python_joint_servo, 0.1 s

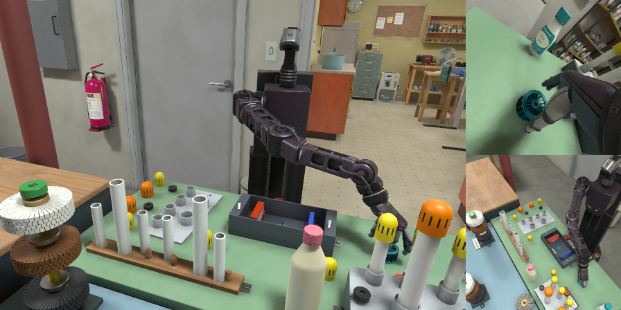R joints 80 -19 -88 40 70 -50 16, 559 259 936, 0 0 -100, 67 74 0, 78, tips 13 -6 104, 20 85 106, 5 85 105, -9 34 55, -18 33 50. Torso joints 675. Base. Camera 1281 -122 1451, -93 -6 -37, -8 100 3
arm.servo_j([1.390, -0.338, -1.531, 0.706, 1.215, -0.877, 0.280])
arm.gripper.move(0.078)
arm.move_thumb(0.013, -0.006, 0.104)
arm.move_index(0.020, 0.085, 0.106)
arm.move_middle(0.005, 0.085, 0.105)
arm.move_ring(-0.009, 0.034, 0.055)
arm.move_little(-0.018, 0.033, 0.050)
torso.move(0.675)
base.move(0.000, 0.000, 0.000)

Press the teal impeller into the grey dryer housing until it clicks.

arm.servo_j([1.379, -0.343, -1.534, 0.693, 1.212, -0.867, 0.273])
arm.gripper.move(0.073)
arm.move_thumb(0.013, -0.001, 0.104)
arm.move_index(0.020, 0.083, 0.106)
arm.move_middle(0.005, 0.080, 0.105)
